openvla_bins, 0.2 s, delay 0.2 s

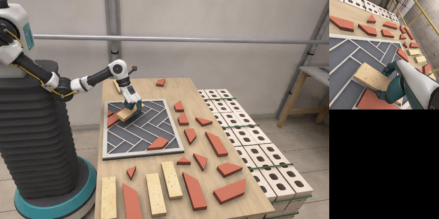R -170 -3 1108, -24 74 63, 80 52 -30, 43, tips 15 16 124, 23 75 126, 6 75 125, -10 43 56, -22 41 51. Base. Camera 1616, 8 -82 -57

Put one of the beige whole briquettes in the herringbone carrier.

129 130 127 128 128 128 76 128 128 128 128 128 128 128 128 128 128 128 128 128 128 128 128 128 128
